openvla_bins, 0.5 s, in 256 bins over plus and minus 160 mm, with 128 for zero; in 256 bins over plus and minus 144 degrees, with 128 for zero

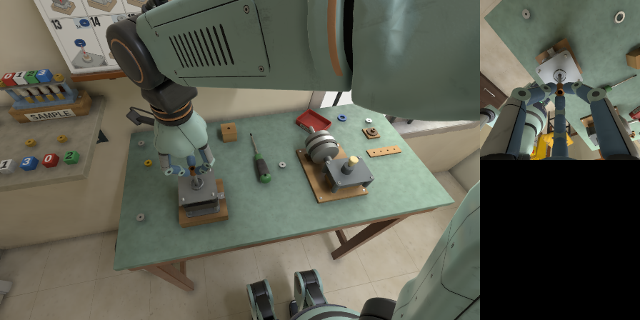R -102 15 466, 0 59 81, 76 -53 38, 13, tips 0 -15 146, 12 7 147, -12 7 146. Base. Camera 571, 0 -59 -81

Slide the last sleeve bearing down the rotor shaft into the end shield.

128 143 149 128 128 128 0 128 128 128 128 128 128 128 128 128 128 128 128
